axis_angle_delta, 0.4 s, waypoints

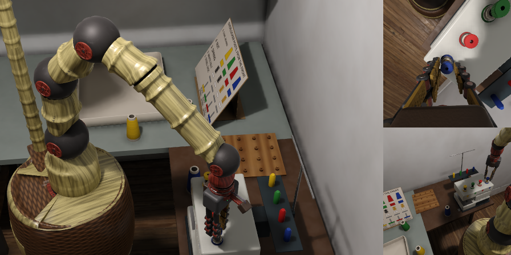R 318 -405 275, -1 1 -100, 93 37 0, 29. Base. Camera -168 -1185 1521, 33 65 -69, 89 -46 0

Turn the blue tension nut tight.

position: 0.0 0.0 0.0; rotation: -0.01 -0.03 -1.00 6.8; gripper: 2.1
base: 0.0 0.0 0.0
